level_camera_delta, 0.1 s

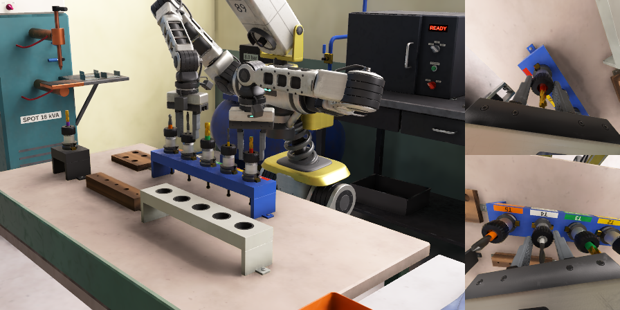R -129 402 1604, 0 100 0, 88 0 -47, 41. L 49 409 1408, 0 100 0, -99 0 11, 41. Base. Camera 561, 0 28 96, 100 0 0

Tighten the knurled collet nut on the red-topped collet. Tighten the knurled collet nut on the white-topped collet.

R500501501500556500490 L501501501500556500490 B500500500
